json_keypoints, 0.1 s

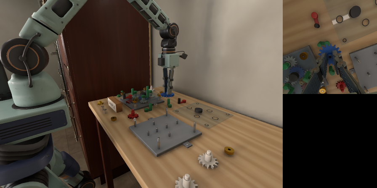R 572 -61 105, 0 0 -100, -18 -98 0, 17. Base. Camera 61 -583 332, 52 79 -32, 82 -56 -4
{"arm": {"points": [573.0, -61.1, 225.0, 575.7, -43.1, 105.0, 569.2, -79.3, 105.0]}, "base": [0.0, 0.0, 0.000]}

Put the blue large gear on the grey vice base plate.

{"arm": {"points": [529.7, -105.1, 225.4, 532.6, -91.3, 105.4, 524.5, -119.3, 105.5]}, "base": [-0.1, -0.2, 0.000]}
